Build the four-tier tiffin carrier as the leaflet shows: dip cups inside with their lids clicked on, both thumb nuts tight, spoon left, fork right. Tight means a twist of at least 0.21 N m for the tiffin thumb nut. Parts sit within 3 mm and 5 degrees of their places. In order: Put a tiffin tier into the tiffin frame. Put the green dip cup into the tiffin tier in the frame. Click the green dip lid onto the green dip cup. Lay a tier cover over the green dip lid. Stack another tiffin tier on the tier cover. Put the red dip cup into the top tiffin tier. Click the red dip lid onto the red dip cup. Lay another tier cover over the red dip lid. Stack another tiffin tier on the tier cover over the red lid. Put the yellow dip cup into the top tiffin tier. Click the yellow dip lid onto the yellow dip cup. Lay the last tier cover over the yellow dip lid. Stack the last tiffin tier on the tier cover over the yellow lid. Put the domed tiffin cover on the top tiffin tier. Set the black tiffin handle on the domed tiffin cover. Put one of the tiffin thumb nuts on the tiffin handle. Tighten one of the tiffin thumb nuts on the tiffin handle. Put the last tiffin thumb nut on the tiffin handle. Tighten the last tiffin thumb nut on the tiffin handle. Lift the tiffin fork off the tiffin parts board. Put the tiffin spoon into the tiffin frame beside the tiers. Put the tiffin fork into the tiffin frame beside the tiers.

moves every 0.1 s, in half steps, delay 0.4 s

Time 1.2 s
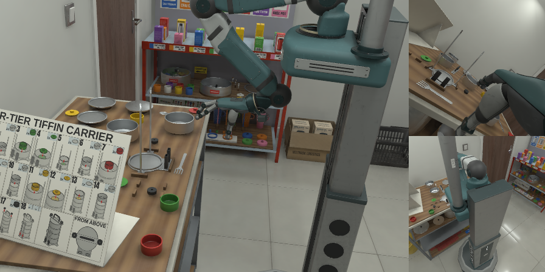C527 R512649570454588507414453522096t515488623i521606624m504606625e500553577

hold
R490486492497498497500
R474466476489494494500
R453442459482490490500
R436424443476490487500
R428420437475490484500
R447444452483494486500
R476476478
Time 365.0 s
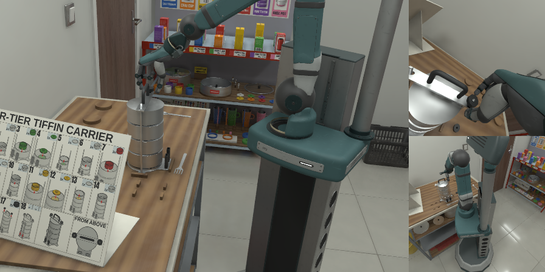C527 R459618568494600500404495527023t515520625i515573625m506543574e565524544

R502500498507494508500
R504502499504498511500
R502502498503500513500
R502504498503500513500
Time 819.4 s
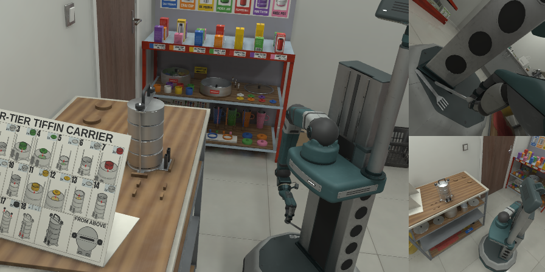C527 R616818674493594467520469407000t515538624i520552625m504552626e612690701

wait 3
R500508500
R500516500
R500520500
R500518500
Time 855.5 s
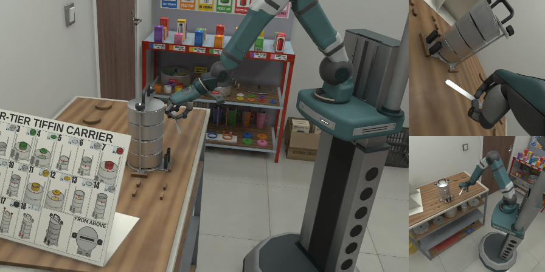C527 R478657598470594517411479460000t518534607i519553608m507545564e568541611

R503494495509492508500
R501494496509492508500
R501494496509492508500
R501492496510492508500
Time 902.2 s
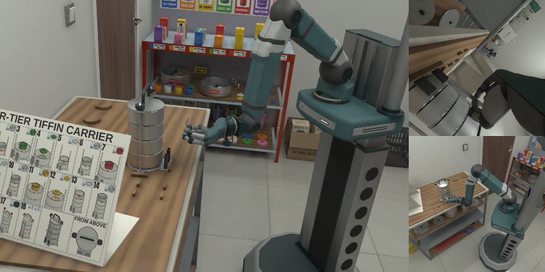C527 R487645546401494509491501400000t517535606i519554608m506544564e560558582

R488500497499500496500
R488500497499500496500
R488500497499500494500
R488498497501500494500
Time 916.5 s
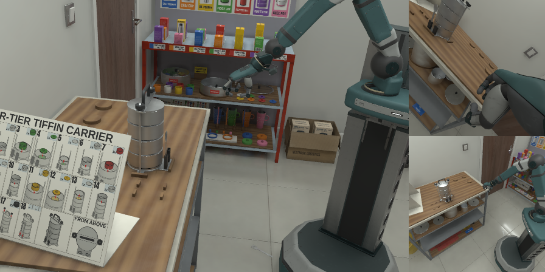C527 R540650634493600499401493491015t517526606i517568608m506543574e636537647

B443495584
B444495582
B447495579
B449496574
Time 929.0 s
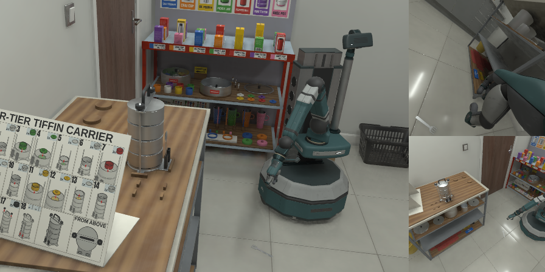C527 R600800719495600494439493421015t517526606i517568608m506543574e654687796

R500532500
R498566498
R498598498
R499608496
R501616496
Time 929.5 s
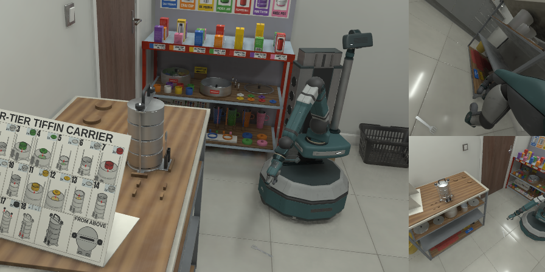C527 R600800719495600494439493421015t517526606i517568608m506543574e654686796

R501616496
R498616498
R498616498
R499614496
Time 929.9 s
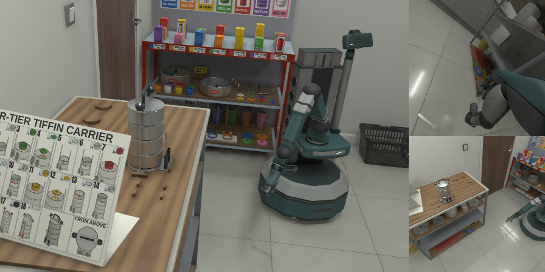C527 R599817718496600495439493421015t517526606i517568608m506543574e647695787

R499616496
R499616496
R498614498
R501614496
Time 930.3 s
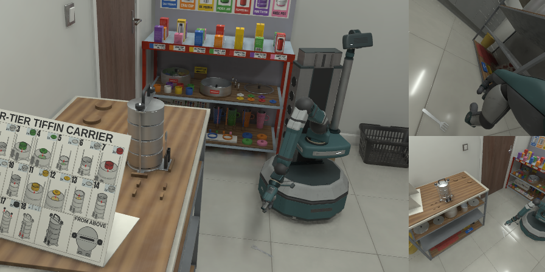C527 R599841718496600495439493421015t517526606i517568608m506543574e639711776

R501614496
R499616496
R498612498
R498596498
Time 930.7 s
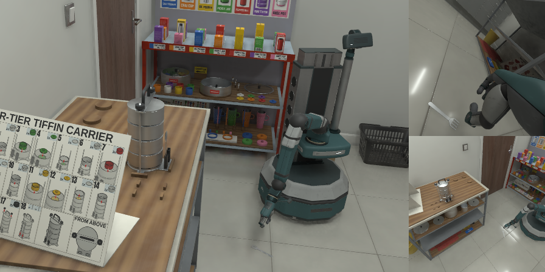C527 R599865717496600495439493421015t517526606i517568608m506543574e633731768

R498576498500498500500
R498542498
hold
R500500500
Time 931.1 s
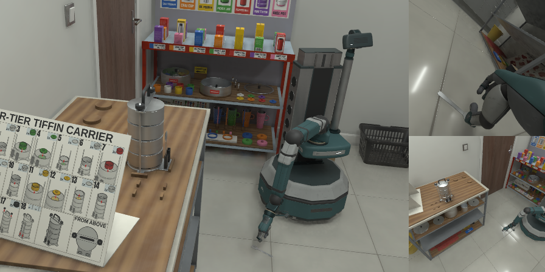C527 R599889716496600494440493421015t517526606i517568608m506543574e630754764

hold
R500500500
R500498500500500500500
hold
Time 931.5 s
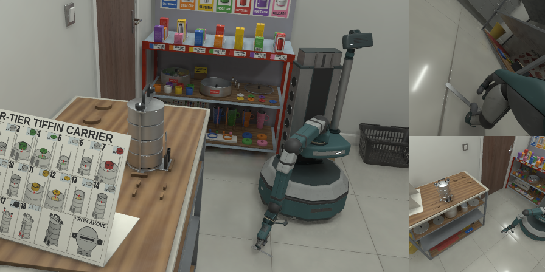C527 R599899715496600495440493420015t517526606i517568608m506543574e630764764

R500500500
hold
hold
R498514498
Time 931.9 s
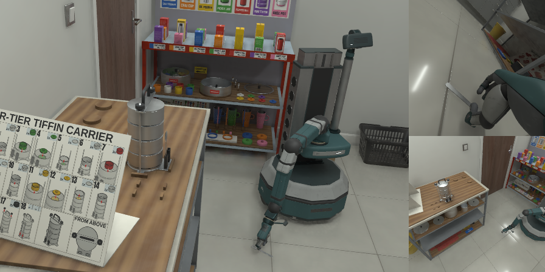C527 R599899716496600495440493420015t517526606i517568608m506543574e630764764

R498526498
R500532498
R500526498498500502500
R500520500
R500514500
R498508498
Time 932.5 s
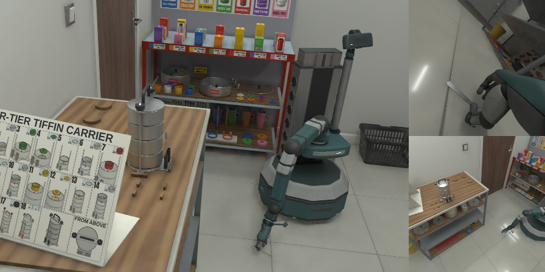C527 R599902715496600495440493420015t517526606i517568608m506543574e631768764

Rt500500501
hold
hold
R500506500t500500502
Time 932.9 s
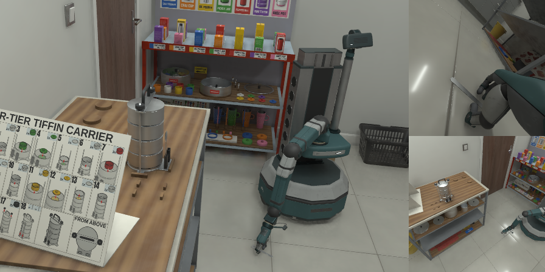C527 R599906715495600494440492420015t517526606i517568608m506543574e631771764

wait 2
Rt501505501i501495500
hold
Rt500504501i501495500
Ri500494500
Ri500495500
Rt500499500i501494499
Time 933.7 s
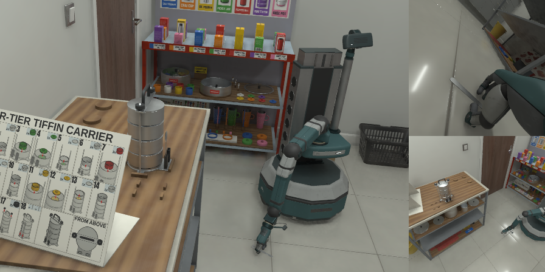C527 R599906715496600494440493420012t517527606i518565608m506543574e631771764

Ri501494499
Ri501495500
Ri500495500
Ri500498500
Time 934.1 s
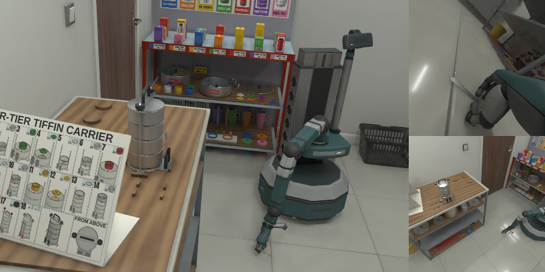C527 R599906715496600494440493420009t517528606i518560608m506543574e631771764

Rt500502501i500498499m500500499
Rt500504500i500498498m500500497
hold
Rt500503500i500498499m500500497
Rt500502500i500498499m500500497
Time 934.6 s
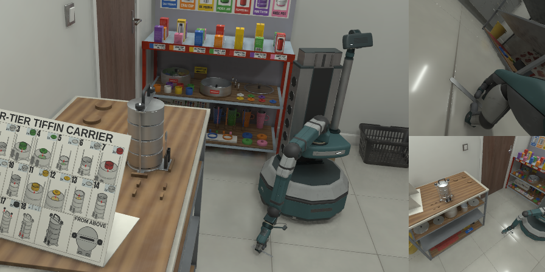C527 R599906715496600494440493420007t517527605i519553608m506543574e631772764

Ri500498500m500500497
Rt500502500i500497499m500500497
R500500500m500500497
R500494500i501496498m500500497
R500490500m500501498
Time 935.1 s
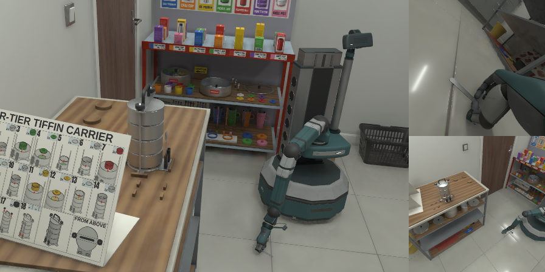C527 R599906715496600494440493420002t517531605i519552607m506543569e631772764

R498486500
R498484500
R500484500
R502484500
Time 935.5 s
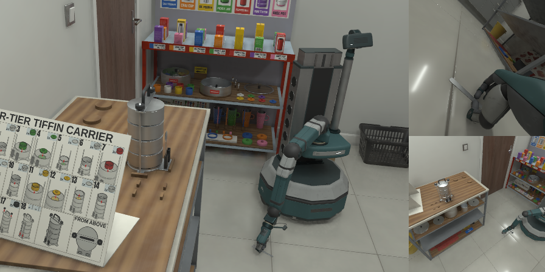C527 R599906715495600494440493420001t517532606i519552608m507544566e631771764

R500482500
R500482500
R500482500
R500486500
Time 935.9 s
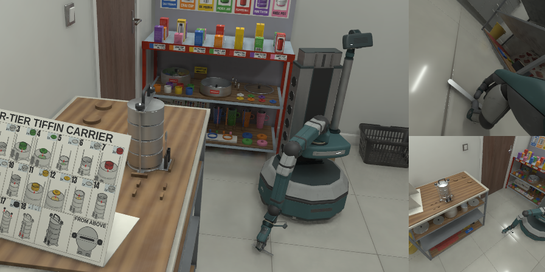C527 R599902715495600494440492420002t517532606i520552607m506544565e630767764

hold
R500498500
hold
hold
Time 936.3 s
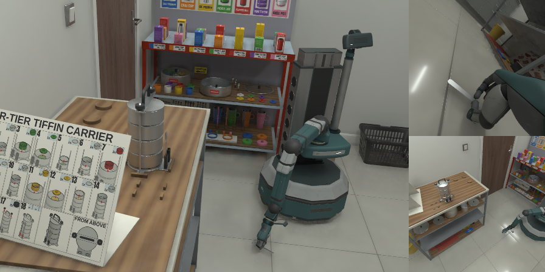C527 R599899715495600494440492420002t517532606i520552607m506544565e630764764

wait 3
R500486500
R500472500
R498462500
R497462503500502498500
R492448507
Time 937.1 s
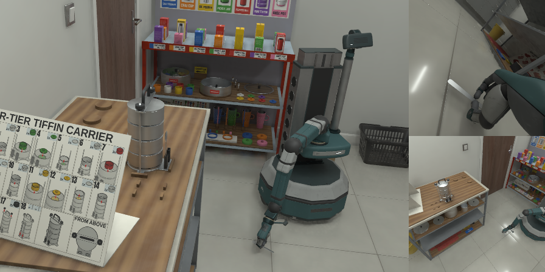C527 R599898715495600494440492420002t517532606i520552607m506544565e630763764

R487434512500504500500
R483422515500504500500
R482418519500506500500
R479414520
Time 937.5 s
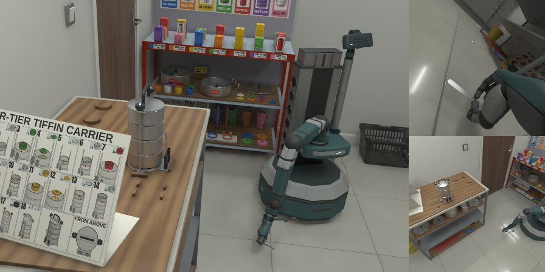C527 R598890716496600494439493421002t517532606i520552607m506544565e630754764

R479414522502506500500
R477414520502506498500
R477414520500506498500
R477414520500506500500
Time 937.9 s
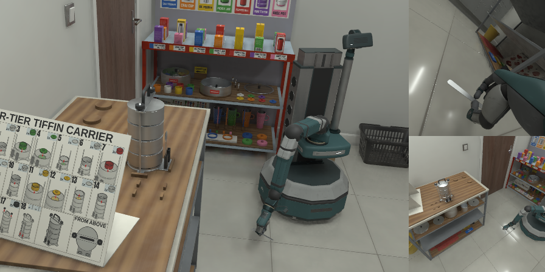C527 R595876718495600494437492423002t517531606i520552607m506544565e629742767

R479412520500506500500
R479412520500506500500
R477414522502506500500
R477414522502506498500
